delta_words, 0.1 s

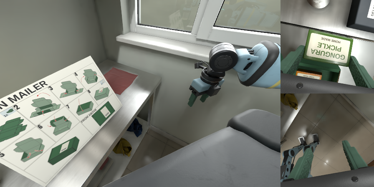R 254 369 319, -1 100 -1, 93 1 37, 60. L -554 356 -136, 14 96 23, 85 0 -53, 87. Base. Head -22 45. Camera 1393, 0 71 71, 100 0 0

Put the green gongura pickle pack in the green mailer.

R right 0 L left 29 up 3 near 48 tipnear 3 tipleft 2 close 9 B500500500
